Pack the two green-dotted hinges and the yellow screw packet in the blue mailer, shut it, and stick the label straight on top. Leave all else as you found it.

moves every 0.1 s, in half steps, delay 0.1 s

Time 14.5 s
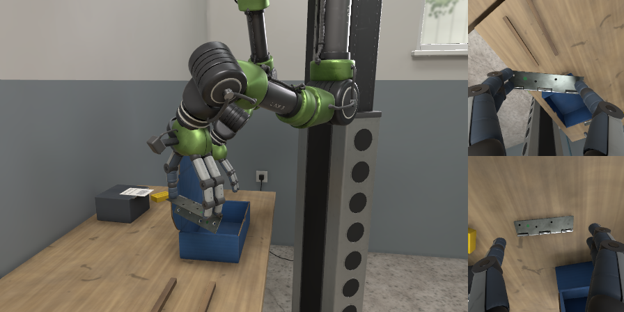C513 R483582510500600496596499474126t500425646i512574647m488574647e527498585 L483550396498600502432497573098t500556646i512441647m488441647e556510442

L537526635491572504500
L536536637493568509500
L537542635496564517500
L536548633499562522500
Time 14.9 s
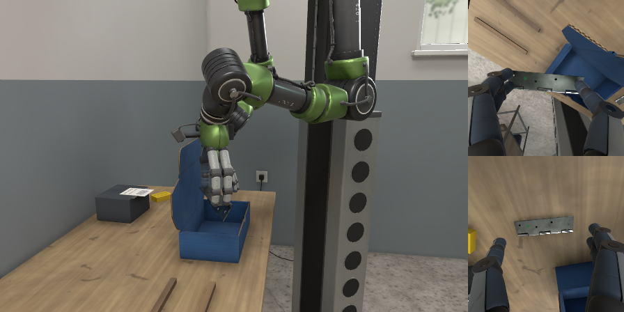C513 R483582510500600496596499474126t500425646i512574647m488574647e527498585 L490553417495600497469502595098t500556646i512441647m488441647e569508450

L530554629501560523500
L522554621505556522500
L511540587505540515500
L505522548
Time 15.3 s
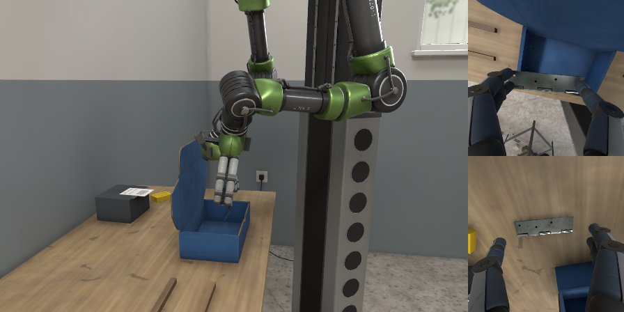C513 R483581510500600496597499474126t500425646i512574647m488574647e527498585 L495562439482598500504501600098t500556646i512441647m488441647e585503450

L500508515
hold
hold
hold
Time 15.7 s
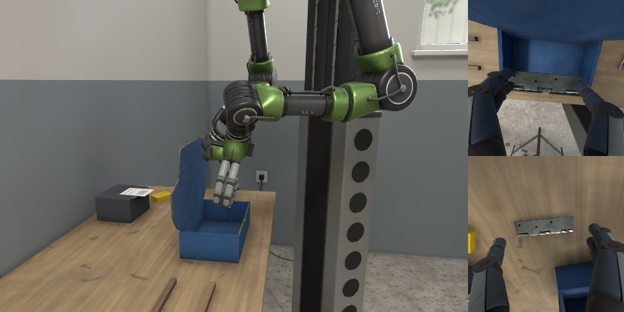C513 R483581510500600496597499474126t500425646i512574647m488574647e527498585 L496565445479598503514500599098t500556646i512441647m488441647e588502448

hold
R498532501 L493536503
R497560503500498500500 L486572504
R497568503 L485598505
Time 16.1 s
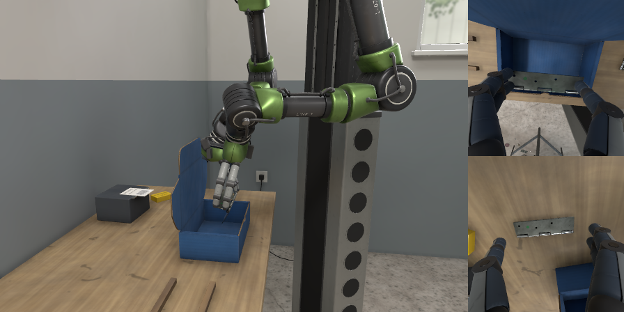C513 R483584510500600496597499474126t500425646i512574647m488574647e527498584 L495567445479598503513500599098t500556646i512441647m488441647e588503448

R499552503 L488600503500502500500
R500536500 L502584499
R500526500 L516566497
R502516499 L523548497500500500500
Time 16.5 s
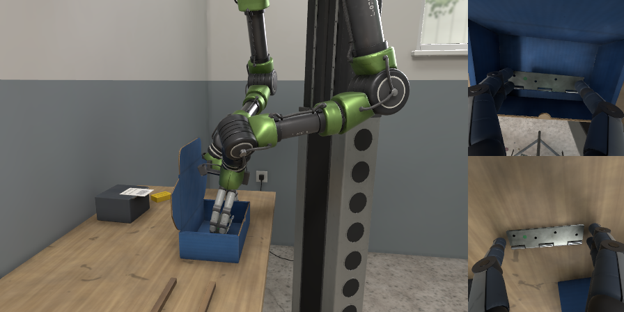C513 R483593511501600496597499475126t500425646i512574647m488574647e527500581 L494584445479598503514500599098t500556646i512441647m488441647e583504446

L521538498
L513524499
hold
hold
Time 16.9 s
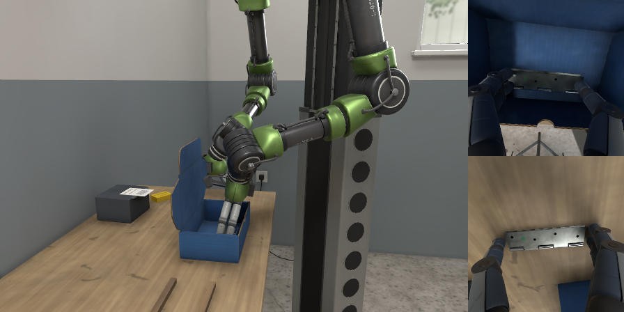C513 R483594511500600496597499475126t500424645i512574647m488574647e526500581 L497590445479598503514500599098t500556646i512441647m488441647e583504447

hold
R501504502t500502501
hold
Rt500509500i500492500m500492500 Lt500479501i500518502m500518502
Rt500513500i500488500m500488500 Lt500493502i500507502m500507502
Rt500513500i500488500m500488500 Lt500509500i500494500m500494500
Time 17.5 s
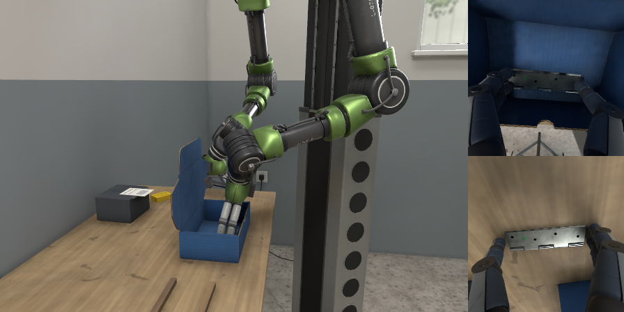C513 R483594511500600496597499475126t500425645i512573646m488572647e526500581 L497590445479598503514500599098t500556646i512441647m488441647e583504447

Rt500507501i500486500m500495500 Lt500514499i500489499m500489499
Rt500508503i500494502m500494502 Lt500516498i500488498m500488498
Rt500521505i500486504m500485504 Lt500509499i500493499m500493499
Rt500533504i500478505m500476504 Lt500503499
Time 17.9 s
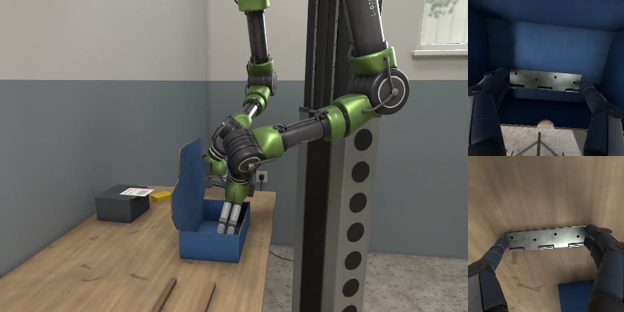C513 R483594511500600496597499475121t500429644i512567645m488568646e526500581 L497590445479598503514500599119t500568646i512432647m488432647e583504447

Rt500536504i500474505m500473504
Rt500536503i500473504m500472503
Rt500535503 L500500500m500501500
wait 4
L502492499
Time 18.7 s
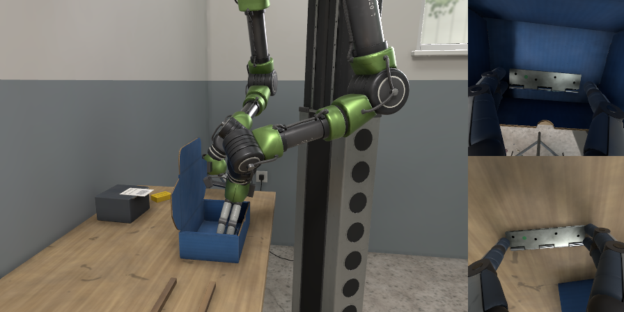C513 R483594511500600496597499475118t500432645i512567646m488567646e526500581 L497590445479598503514500599124t500571645i512430647m488430647e583504447

L504478500
L508458499
L514438498
L516426497
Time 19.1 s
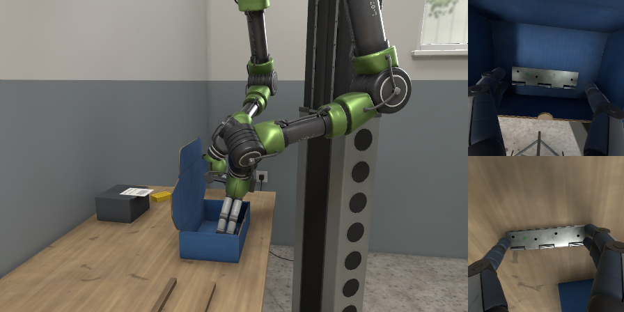C513 R483594511500600496597499475118t500432645i512567646m488567646e526500581 L497585445479598503514500599124t500571645i512430647m488430647e585504447

L518420497
L514434498
L508460499
Rt500529503i500478503m500476503
